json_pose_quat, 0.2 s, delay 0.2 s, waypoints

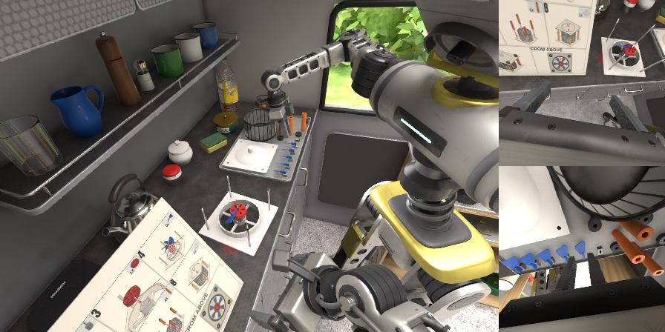R 182 -475 929, -24 14 -96, -52 -86 0, 22. L 390 106 1002, 43 -47 -77, -74 -67 0, 110. Base. Camera 441 306 1491, -10 -74 -66, -98 20 -8
{"right": {"position": [0.182, -0.475, 0.929], "rotation": [0.037, -0.954, 0.266, 0.134], "gripper": 0.022}, "left": {"position": [0.390, 0.106, 1.002], "rotation": [0.137, 0.860, -0.379, 0.313], "gripper": 0.110}, "base": [0.000, 0.000, 0.000]}

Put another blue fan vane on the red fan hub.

{"right": {"position": [0.172, -0.470, 0.920], "rotation": [0.037, -0.956, 0.258, 0.134], "gripper": 0.016}, "left": {"position": [0.389, 0.106, 1.002], "rotation": [0.137, 0.859, -0.382, 0.312]}}
